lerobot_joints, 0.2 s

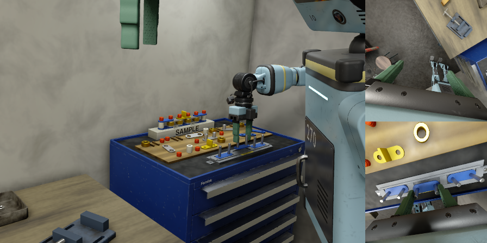R joints 93 105 -92 131 -88 85 -111, 227 -455 1023, -5 8 -100, -68 -73 -2, 59. L joints -19 146 40 67 135 -106 16, 439 362 1399, 0 0 -100, 0 -100 0, 110. Torso joints 515. Base. Camera 331 850 1418, 9 -96 -26, -99 -11 6
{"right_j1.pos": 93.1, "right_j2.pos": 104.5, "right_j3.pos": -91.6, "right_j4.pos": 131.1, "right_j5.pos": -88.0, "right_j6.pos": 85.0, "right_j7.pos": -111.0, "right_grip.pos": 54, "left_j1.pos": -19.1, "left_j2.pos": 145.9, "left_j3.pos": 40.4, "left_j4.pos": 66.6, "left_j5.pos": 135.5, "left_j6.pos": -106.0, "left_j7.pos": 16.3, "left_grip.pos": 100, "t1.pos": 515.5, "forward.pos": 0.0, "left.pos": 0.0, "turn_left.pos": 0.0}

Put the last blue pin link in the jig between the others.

{"right_j1.pos": 92.4, "right_j2.pos": 104.9, "right_j3.pos": -92.3, "right_j4.pos": 131.4, "right_j5.pos": -88.6, "right_j6.pos": 83.9, "right_j7.pos": -111.8, "right_grip.pos": 45, "left_j1.pos": -19.0, "left_j2.pos": 145.8, "left_j3.pos": 40.4, "left_j4.pos": 66.7, "left_j5.pos": 135.4, "left_j6.pos": -106.0, "left_j7.pos": 16.3, "left_grip.pos": 100, "t1.pos": 515.5, "forward.pos": 0.1, "left.pos": 0.0, "turn_left.pos": 0.0}
